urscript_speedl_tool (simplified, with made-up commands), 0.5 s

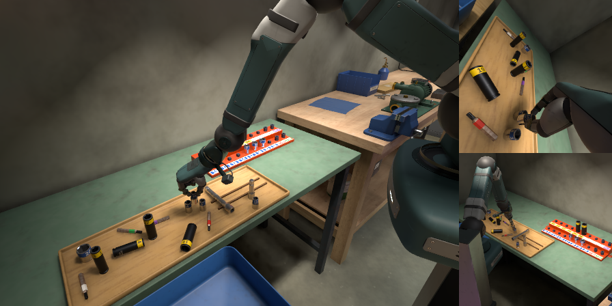R -119 467 588, 0 96 27, -100 0 -1, 2, tips 15 36 124, 15 62 125, 6 44 64. Base. Camera 554, -1 49 87, 100 3 0

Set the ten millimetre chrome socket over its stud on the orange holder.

speedl(in_tool([-0.160, -0.021, 0.021, 0.07, 0.01, 0.25]), a=5)
rq_move(254)
set_thumb([0.000, 0.000, 0.000])
set_index([0.000, 0.000, 0.000])
set_middle([0.000, 0.002, -0.003])
set_base([0.000, 0.000, 0.000])
